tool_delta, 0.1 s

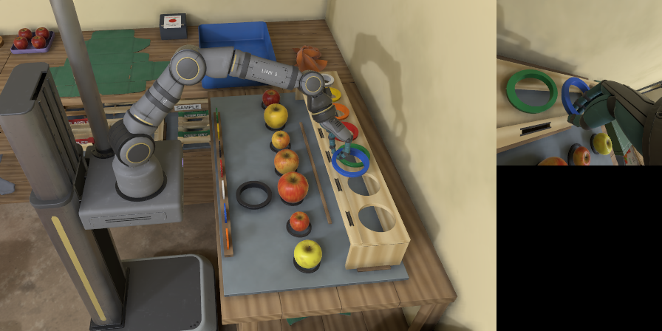R 248 844 908, 0 100 -1, 75 -1 -66, 6, tips 13 28 104, 18 46 106, 4 47 106. Base. Camera 1028, 0 70 71, 100 0 0

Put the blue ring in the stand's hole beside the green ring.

R503549510499501505494t501512496i499491497m500496498 B500500500
